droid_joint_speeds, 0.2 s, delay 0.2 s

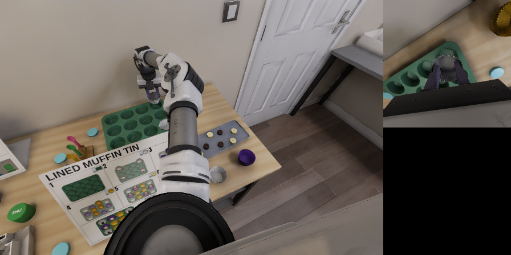R joints 20 99 -123 46 -60 73 -153, 929 -11 95, 0 0 -100, -13 -99 0, 34. Torso joints 685. Base. Head -16 52. Camera 242 -21 670, 59 -17 -79, -28 -96 0

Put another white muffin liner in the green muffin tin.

[0.01, -0.01, 0.00, 0.01, -0.01, -0.01, 0.01, 0.68, 0.000, 0.000, 0.000, 0.00, 0.00, 0.00]
